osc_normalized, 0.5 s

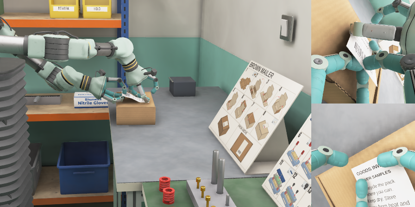R 725 48 833, 44 25 -86, -76 -41 -50, 43, tips 0 -30 132, 26 14 132, -26 12 132. L 634 33 846, 95 6 -30, 30 1 95, 0, tips 0 8 132, 5 -4 133, -6 -4 132. Base. Camera 715 -1670 1288, 2 96 -27, 100 -2 2

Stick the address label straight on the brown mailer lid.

[0.000, 0.000, 0.000, 0.000, 0.000, 0.000, 0.34, 0.000, 0.000, 0.000, 0.005, 0.005, 0.006, -0.006, 0.016, 0.005, 0.000, 0.000, 0.000, 0.000, 0.000, 0.000, 0.90, 0.000, 0.134, 0.047, 0.000, 0.000, 0.000, 0.000, 0.000, 0.000, 0.000, 0.000, 0.000]
